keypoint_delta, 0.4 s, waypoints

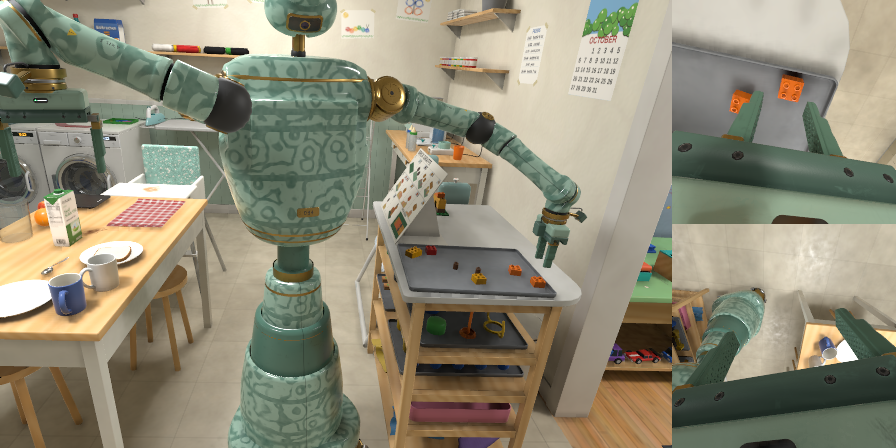R -444 187 665, 0 100 0, -94 0 -35, 110. L 633 523 1095, 0 100 1, -4 1 -100, 46. Base. Camera 610, 2 37 93, 100 -5 0

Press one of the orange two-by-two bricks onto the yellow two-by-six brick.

R500500500 L494565490501501502502500502
